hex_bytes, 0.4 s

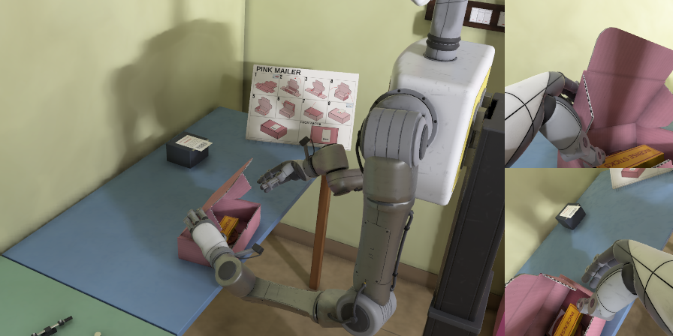R 66 900 1440, -84 48 -26, -8 36 93, 26, tips 15 29 134, 25 72 135, 6 72 135, -11 72 131. L -86 934 1261, -7 47 88, 67 67 -31, 81, tips 11 -3 134, 25 -100 135, 7 -100 135, -11 -100 131. Base. Camera 1051, 2 51 86, 100 -3 0

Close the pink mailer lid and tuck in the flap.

96388F62485660552C6E37E174B7F98008B88018018B58017FF8B98017F87FB80E8008008002537FC80F801800800800800800800800800800800800800
